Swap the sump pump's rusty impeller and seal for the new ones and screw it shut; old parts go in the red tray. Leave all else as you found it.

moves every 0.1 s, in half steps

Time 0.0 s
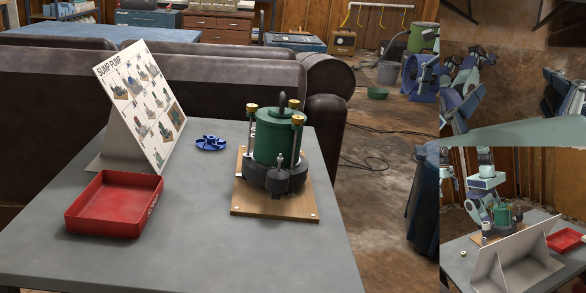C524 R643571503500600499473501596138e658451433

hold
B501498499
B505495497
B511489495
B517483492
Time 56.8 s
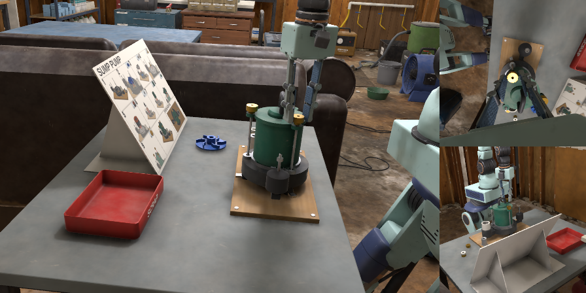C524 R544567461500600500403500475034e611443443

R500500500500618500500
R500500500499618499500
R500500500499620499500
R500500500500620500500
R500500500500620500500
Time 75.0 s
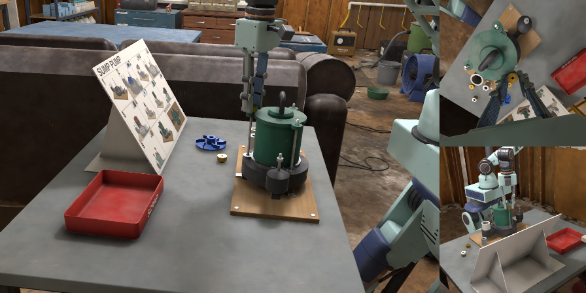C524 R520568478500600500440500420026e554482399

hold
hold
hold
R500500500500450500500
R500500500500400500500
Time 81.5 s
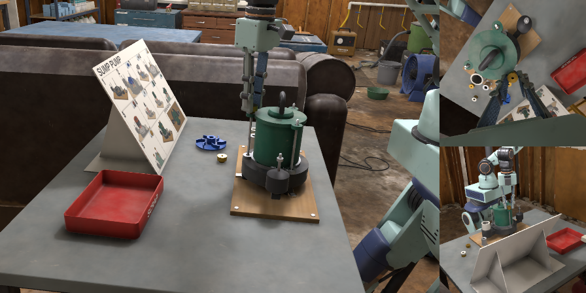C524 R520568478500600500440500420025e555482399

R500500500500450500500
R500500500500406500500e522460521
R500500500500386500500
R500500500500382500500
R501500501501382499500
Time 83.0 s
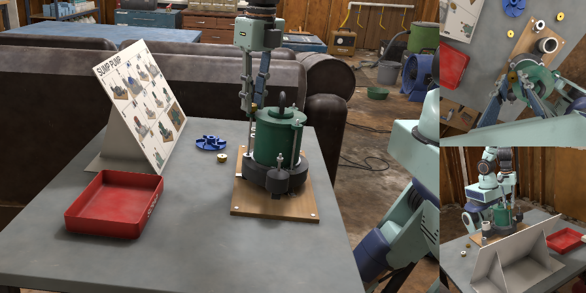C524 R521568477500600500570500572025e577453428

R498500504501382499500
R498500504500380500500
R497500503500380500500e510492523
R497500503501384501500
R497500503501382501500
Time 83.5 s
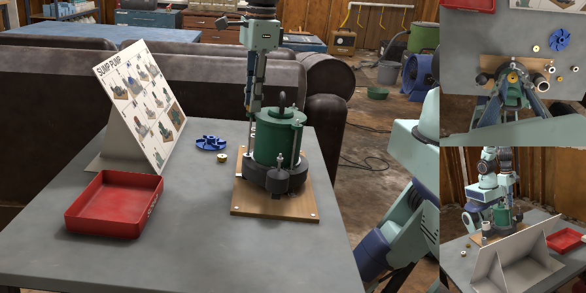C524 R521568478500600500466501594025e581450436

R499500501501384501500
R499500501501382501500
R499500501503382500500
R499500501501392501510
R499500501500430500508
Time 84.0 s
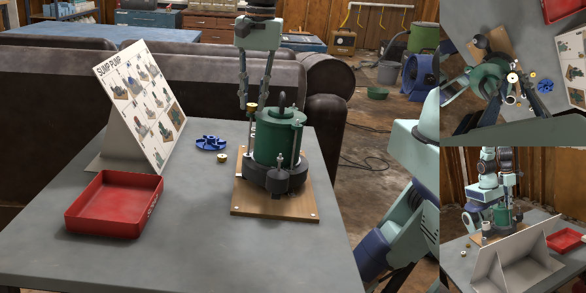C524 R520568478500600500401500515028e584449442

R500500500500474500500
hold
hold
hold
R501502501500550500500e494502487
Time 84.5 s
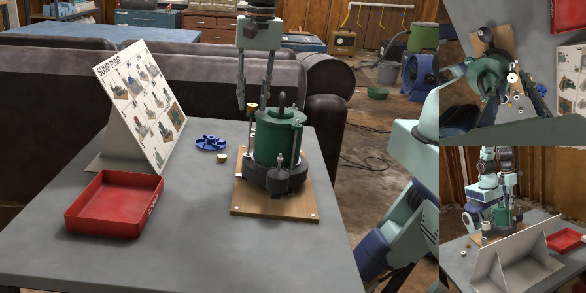C524 R520568478500600500400500503034e584449442

R500500500500598500500
R499500499500618500500
R500500500500618500500
R500500500499618501500
R500500500499620501500e488506475
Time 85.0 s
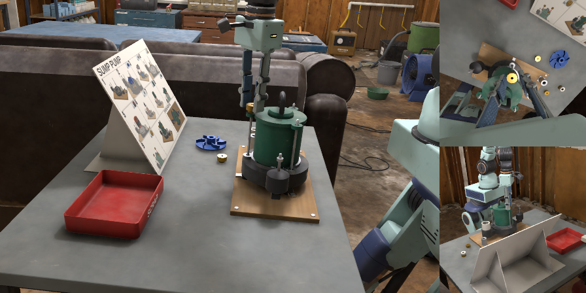C524 R520568478500600500451500587034e582449438

R500500500500618500500
R501502499500616500500
R500500500500618500500
R500500500500620500500e480514467
R500500500500616500500
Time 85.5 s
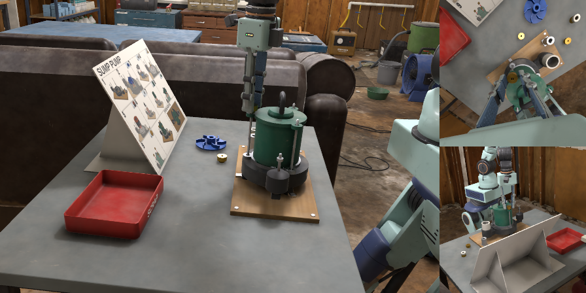C524 R520568478500600500556500583034e578452430

R500500500499618501500e478518461
R500500500499616501500
R500500500500616500500
R500500500500620500500
R500500500500616500500e467534452
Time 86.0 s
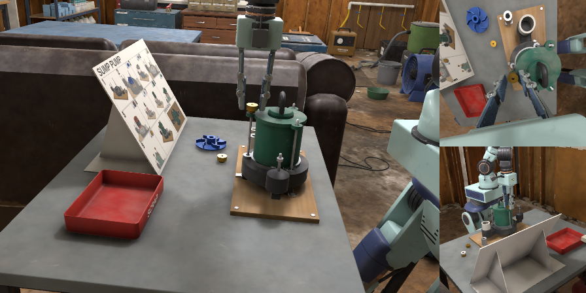C524 R521568478500600500599500487034e572458419

R500502500500618500500
R499502499499616501500
R500500500499618501500e465544456
R500500500500618500500
R499500499500616500500
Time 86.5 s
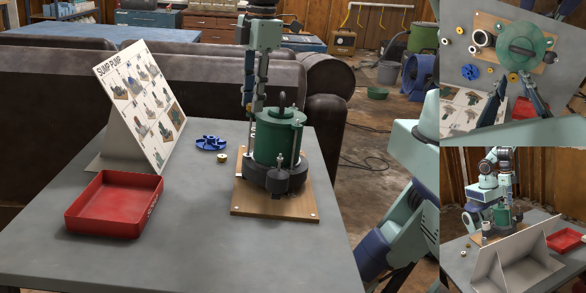C524 R520568478500600500532500405034e562469406

R500500500500616500500
R501500501500616500500e467554470
R500502500500610500481
R499502499500570500500
hold
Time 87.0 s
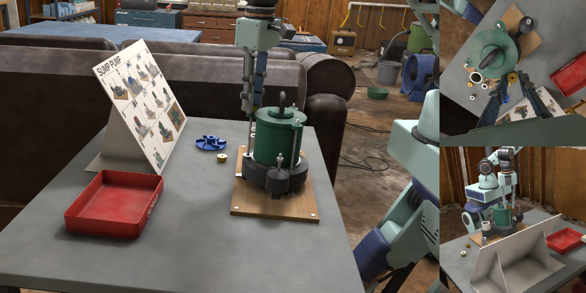C524 R520568478500600500441501419026e555481399

hold
hold
hold
R500500500499492501500
R500500500500452500500
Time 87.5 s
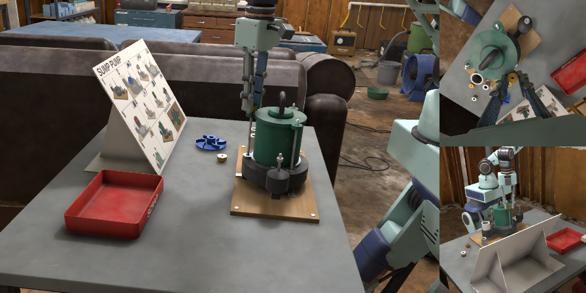C524 R520568478500600500442500419025e555481399

R500500500500406500500e523460519
R500500500500386500500
R500500500500384500500
R501500501500382500500
R501500501500384500500e531454540
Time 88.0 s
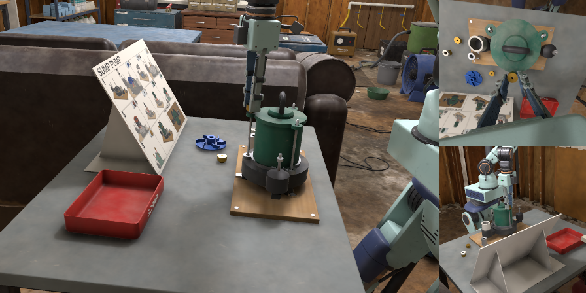C524 R520568478500600500537500407025e563468407

R501500501500382500500
R500500503500382500500
R500500503500382500500
R500500503501382499500e530468545
R500500503501382499500
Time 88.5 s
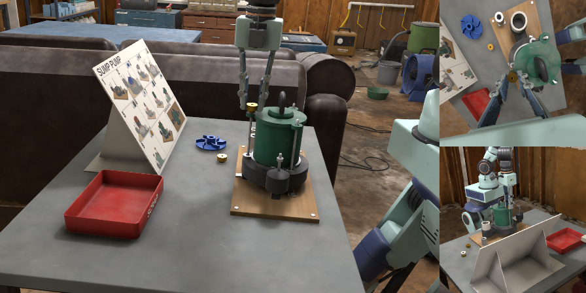C524 R521568477500600500600500491025e572457419

R500500503500382500500
R498500504499384499500e521480541
R498500504500384500500
R498500504500382500500
R498500504500384500500
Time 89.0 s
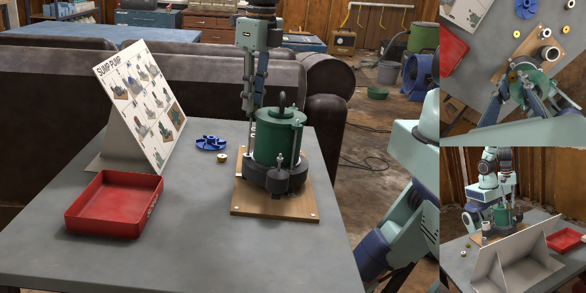C524 R521568477500600500553500585025e578452430

R498500504500380500500e514490528
R497500503500382500500
R497500503501384501500
R499500501501384501500
R499500501501380501500
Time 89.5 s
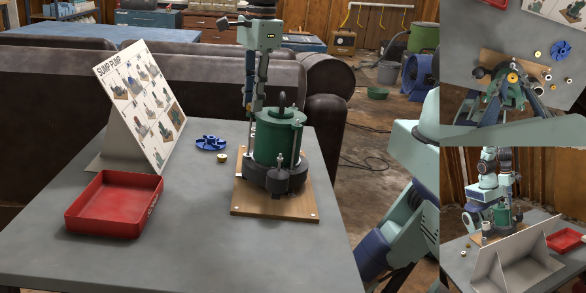C524 R521568478500600499447501585025e582450438

R499500501501382499500
R499500501503382500500e505498512
R499500501501390501510
R499500501500432500509
hold
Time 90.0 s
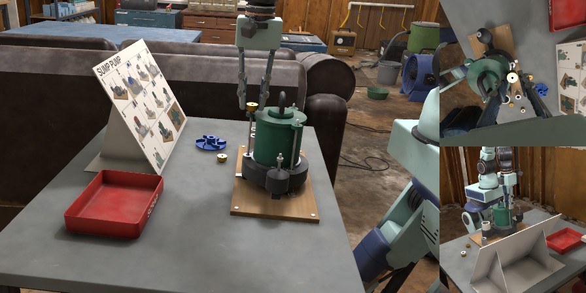C524 R520567478500600500400500505034e584449442

hold
R501500499500508500500
R500500500500550500500
R500500500500594500500
R500500500500614500500
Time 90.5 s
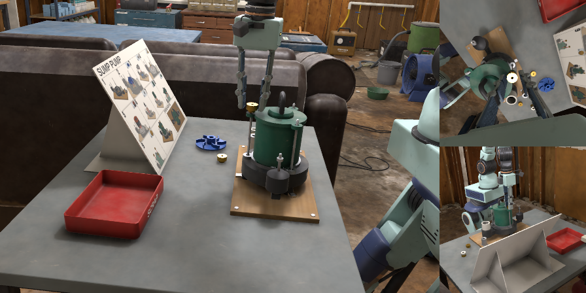C524 R520567478501600500408501539034e583449440

R501500499500618500500e491504478
R501500499499618501500
R500500500500616500500
R501500501500620500500
R499500499500618500500e486508470
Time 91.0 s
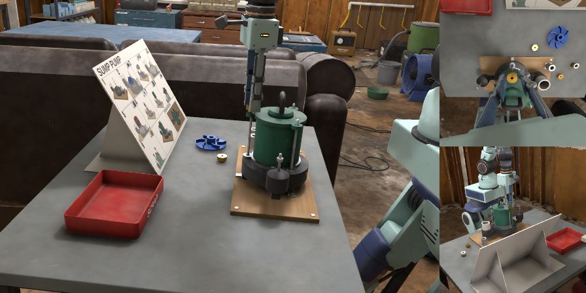C524 R521567478500600500493500600034e581450435

R500500500500618500500
R500500500500616500500
R500500500500620500500e482514465
R500500500500618500500
R499500499500618500500e475520458
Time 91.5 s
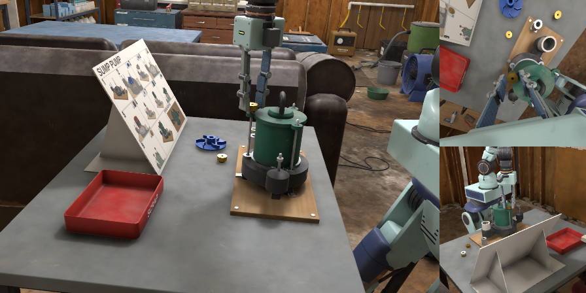C524 R521567478501600500586500551034e576454426

R500500500499618501500
R500502500500618500500
R500502500500620500500e468534450
R499500499500616500500
R500500500500618500500
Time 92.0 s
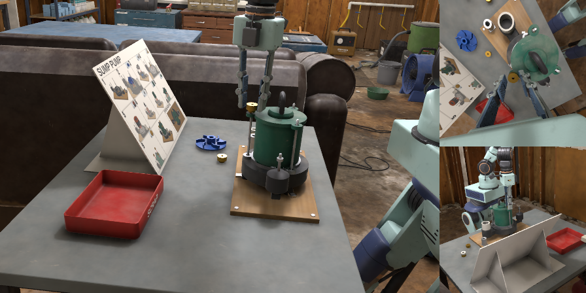C524 R520567478500600500584499445034e568461414

R500500500500618500500e465546453
R500500500500616500500
R500500500500616500500
R500500500500618500500
R500502500500618500500e466554466
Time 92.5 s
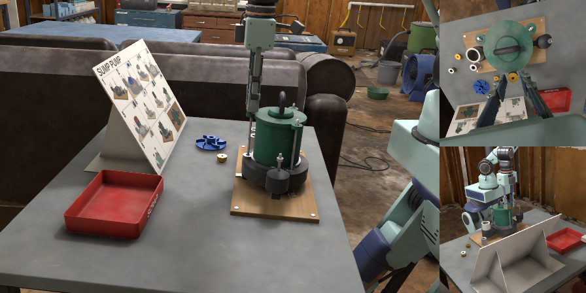C524 R521567478500600500488500401034e559474403

R500502500500610500480
R500500500500568500500
R500500500500522500500
hold
hold
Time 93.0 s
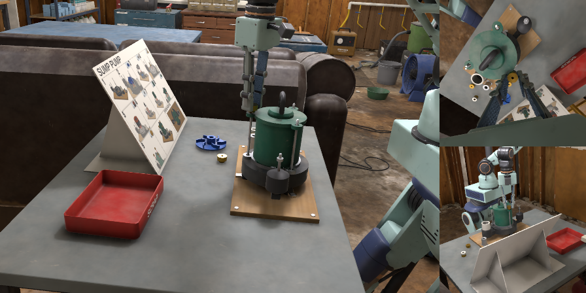C524 R520567478500600500440500420025e555481399

hold
hold
hold
R500500500500452500500
R500500500500402500500e525458521
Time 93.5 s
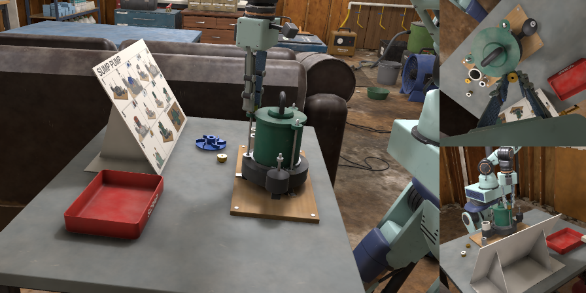C524 R520567478500600500460500408025e556479400

R500500500500382500500
R500500500500380500500
R501500501500382500500
R501500501500382500500e532454538
R501500501500382500500
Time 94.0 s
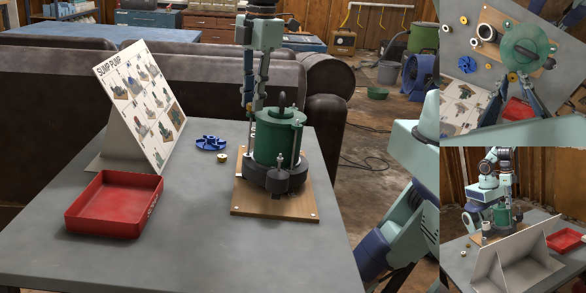C524 R520567478500600500566500425025e565466409

R500500503500382500500
R500500503500384500500
R500500503501384499500
R500500503500382500500e528474542
R500500503500384500500
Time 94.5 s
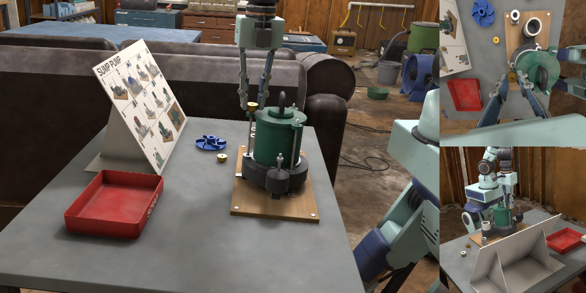C524 R521567477500600500597500524025e574456422

R500500503500382500500
R500500503500382500500
R500500503501382499500
R500500503500382500500e514488528
R498500504500382500500
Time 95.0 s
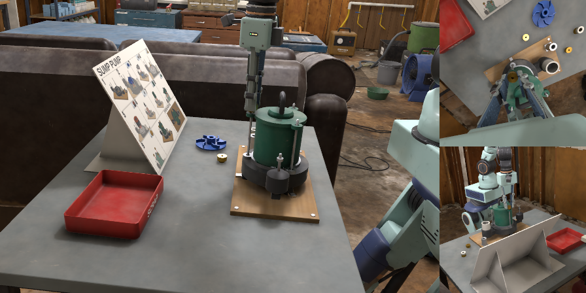C524 R521567477500600499522501598025e580451432

R499500501503382500500
R499500501501382501500
R499500501500382500500
R499500501501382499500
R499500501501380501500
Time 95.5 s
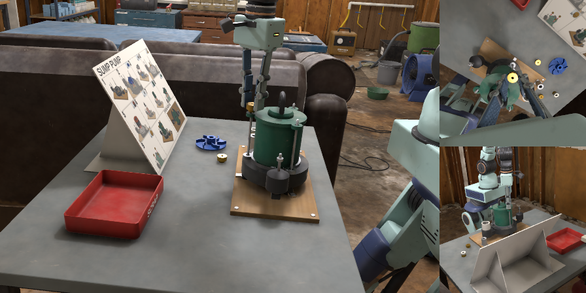C524 R521567478501600500422501562025e583449439

R499500501500382500500e506498513
R499500501500392500510
R499500501501430501509
R499500501501474501500
hold
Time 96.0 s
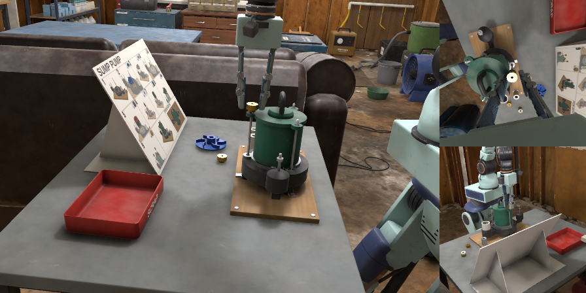C524 R520567478500600500400500503034e584449442

R501500499500508500500
R503500500500550500500
R500500500500594500500
R500502500499616499500
R500502500499618501500e487504477
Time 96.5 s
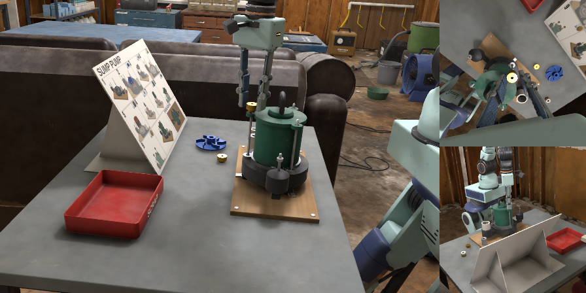C524 R520567478500600500425500566034e583449440

R500500500499618501500
R500500497500618500500
R500500500500618500500
R500500500500618500500
R500500500499618501500e483512469
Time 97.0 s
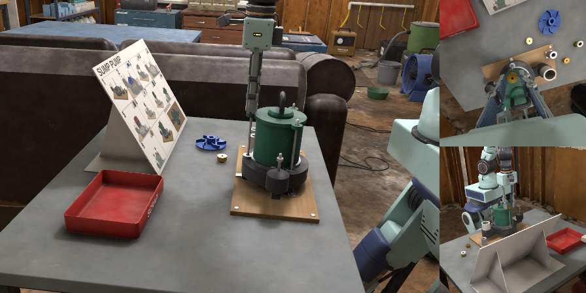C524 R520567478500600500525500597034e580450433

R500500500499620501500
R500500500500620500500
R500500500499618499500
R500500500500618500500
R500500500500618500500e472524455
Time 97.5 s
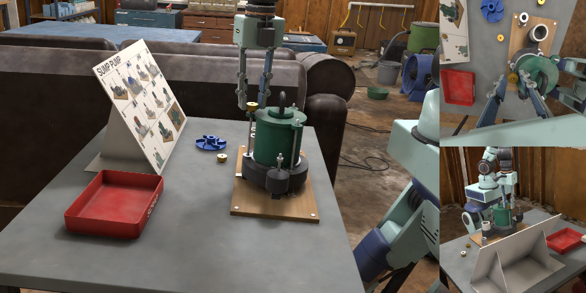C524 R521567478500600500598500520034e575454424

R501500499499620501500
R499502499499618501500
R500500500500616500500e467538452
R500500500500616500500
R499500499500616500500
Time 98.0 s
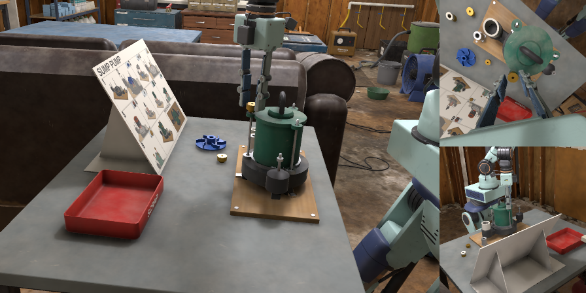C524 R520567478500600500560500420034e567464411

R500500500500616500500
R500502500500616500500e464552460
R500502500500618500500
R500500500500618500500
R500500500499608501480
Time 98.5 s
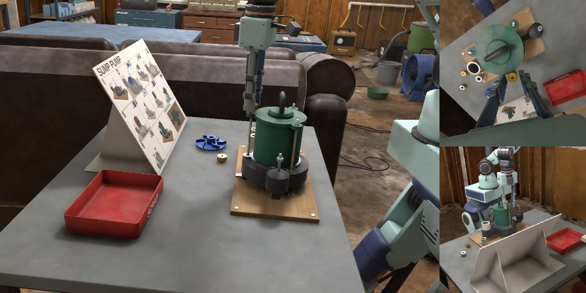C524 R520567478500600500457500410034e558477401

R500500500499568501500
R500500500500524500500
Re496508496
hold
hold
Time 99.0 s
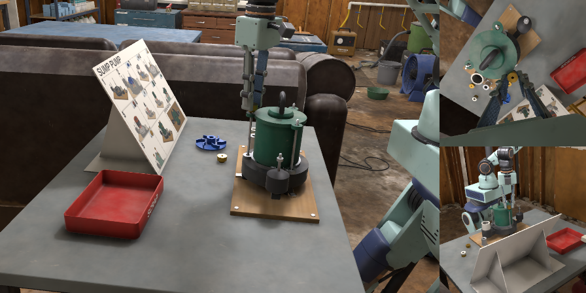C524 R520567478500600500440500420025e555481399

R500500500500492500500
R500500500500450500500
R500500500500406500500
R500500500500388500500
R500498500501384499500e531452531
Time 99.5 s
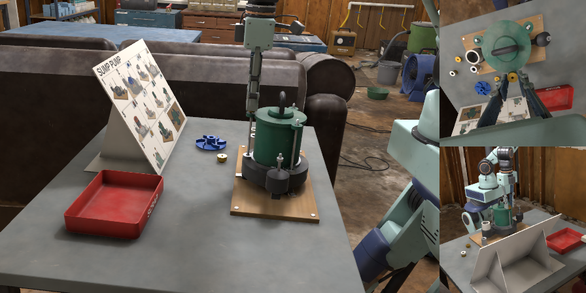C524 R520567478500600500505500400025e560473403

R501498501501384499500
R501498501500384500500
R501498501500382500500
R501498501500382500500e533460543
R500498503500382500500
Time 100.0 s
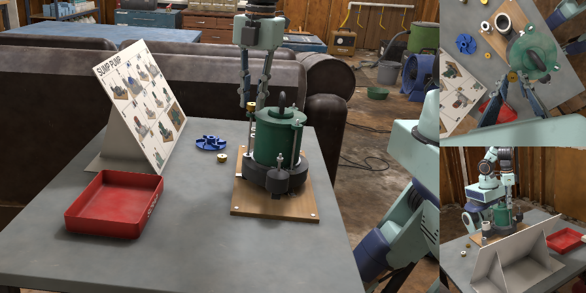C524 R520567477500600500591500459025e569461414

R500498503500380500500
R500498503500382500500
R500496503500382500500e526476544
R500496503500384500500
R498496504500380500500
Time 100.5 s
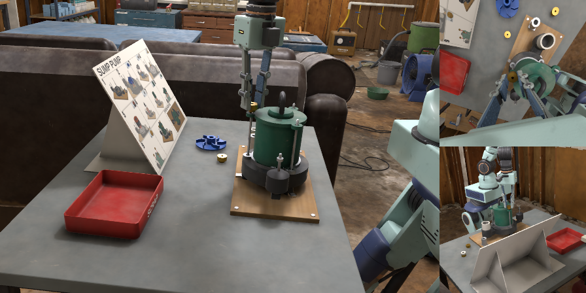C524 R521567477500600500576500564025e577453426

R498496504500382500500
R498496504500384500500
R498496504500382500500e514490525
R497496503501384501500
R499494501501384501500
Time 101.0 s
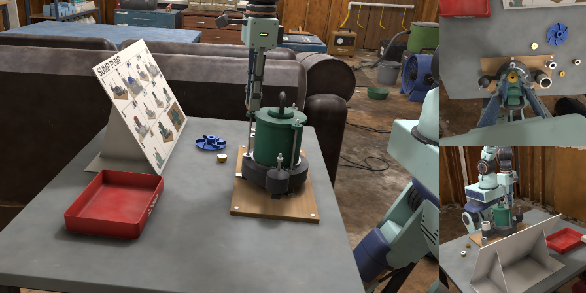C524 R521567478500600499477501597025e581450435

R499494501501384501500
R499494501501382501500
R499494501501382501500
R499494501501382501500
R500498500501390499500e505498509
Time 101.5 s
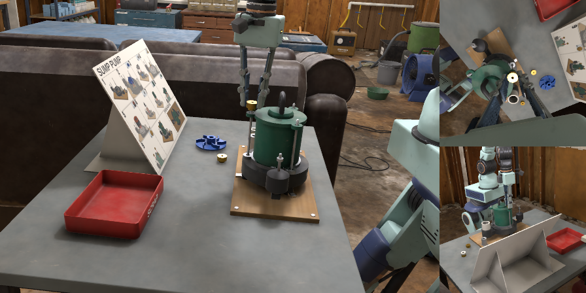C524 R520566478500600500403500523025e585448441

R500500500501430499500
R500502500500478500500
hold
R500500500
R500498500
